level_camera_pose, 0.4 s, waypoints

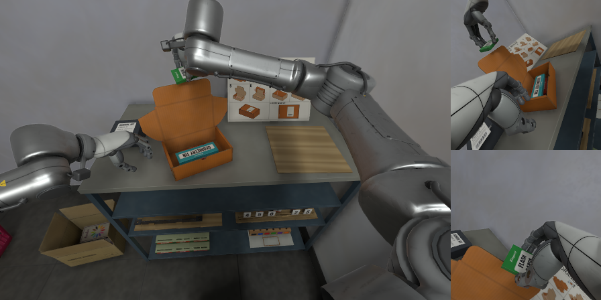R -135 236 622, -15 94 31, -41 -35 84, 51, tips 13 15 134, 25 82 136, 7 83 135, -11 83 131. L -261 425 394, 15 97 21, -56 26 -78, 40, tips 14 -23 134, 25 -79 135, 6 -79 136, -12 -79 131. Base. Head -19 44. Camera 1408, 0 69 72, 100 0 0
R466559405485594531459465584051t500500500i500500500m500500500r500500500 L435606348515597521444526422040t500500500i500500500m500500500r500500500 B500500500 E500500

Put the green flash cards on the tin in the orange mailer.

R473579386485597517458478588036t497519497i499490499m500495499r500497499 Lt500499500i500501500m500499500r500501500 E501500
